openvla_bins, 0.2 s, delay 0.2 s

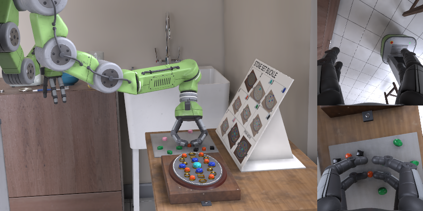R 101 136 1723, 1 98 -20, -100 2 7, 6, tips 18 -11 130, 18 11 130, -18 13 130, -18 -13 130. L -440 -34 2214, 4 97 23, 48 18 -86, 126, tips 18 74 147, 18 -74 147, -18 -74 147, -18 74 147. Base. Camera 541, -4 -97 -23

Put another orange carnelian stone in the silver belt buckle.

128 125 127 128 128 128 0 128 127 129 128 129 129 128 130 129 128 126 129 128 128 128 128 128 128 255 128 128 128 128 128 128 128 128 128 128 128 128 128 128 128
